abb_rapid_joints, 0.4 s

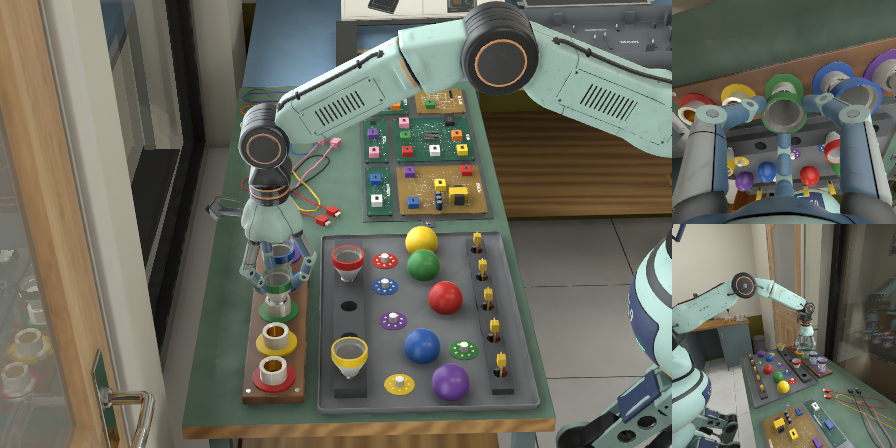R joints 1 49 61 0 62 131, 630 -9 88, 0 0 -100, -67 -74 0, 46, tips 0 -31 147, 28 15 146, -27 16 146. Torso joints 256. Base. Camera 504 1289 1061, 2 -83 -56, -100 0 -3
MoveAbsJ [0.8,48.7,60.5,0.1,61.7,131.2], vmax, fine, tool0;
g_MoveTo 46.4;
Set_thumb [0.0,-31.0,146.5];
Set_index [27.6,15.1,146.1];
Set_middle [-27.0,15.7,146.1];
Set_torso [255.9];
Set_base [0.0,0.0,0.0];

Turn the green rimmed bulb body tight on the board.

MoveAbsJ [0.7,48.5,61.0,-0.2,61.3,147.1], vmax, fine, tool0;
g_MoveTo 31.9;
Set_thumb [0.0,-21.4,143.3];
Set_index [16.6,10.3,142.5];
Set_middle [-17.2,8.8,142.8];
Set_base [-0.1,0.0,0.0];
